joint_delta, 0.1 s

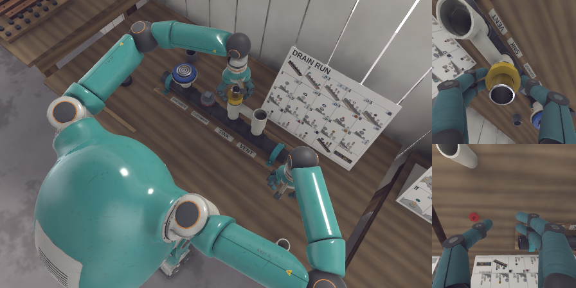R joints 132 115 -98 133 103 -85 -48, 363 -360 163, 1 1 -100, -4 100 1, 40, tips 0 -29 145, 12 28 147, -12 28 147. L joints 127 34 -70 78 -81 98 -146, 524 -41 218, 1 -1 -100, -77 64 -2, 52, tips 0 35 145, 12 -35 146, -12 -35 146. Torso joints 354. Base. Camera -20 -382 1101, 36 28 -89, 62 -78 1

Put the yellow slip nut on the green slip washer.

R500500500500500500500501t500500500i500500500m500500500 L508499489498505496749512t500506500i500493500m500494500
